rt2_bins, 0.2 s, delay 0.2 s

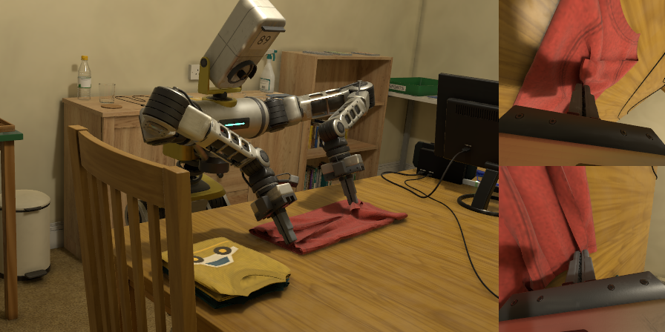R 467 -122 775, 66 2 -75, 75 2 66, 2. L 406 204 798, 49 1 -87, 80 40 45, 3. Base. Camera 1355 -1162 1302, -69 68 -25, 69 72 8

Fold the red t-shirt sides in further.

0 126 127 126 127 132 128 253 125 126 124 125 132 134 255 128 128 128
